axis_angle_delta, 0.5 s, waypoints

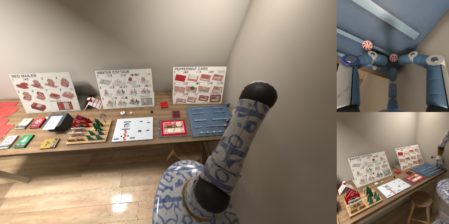R 463 -364 36, 0 -6 -100, -1 -100 6, 24, tips 0 -20 133, 17 10 132, -17 10 133. Base. Head -5 49. Camera 18 144 726, 65 -6 -76, -9 -100 0

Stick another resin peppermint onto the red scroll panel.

position: 0.0 -0.2 -0.2; rotation: -0.84 -0.54 0.04 0.4; gripper: 2.4; thumb: 0.0 0.0 0.0; index: 0.0 0.0 0.0; middle: 0.0 0.0 0.0
base: 0.0 0.0 0.0
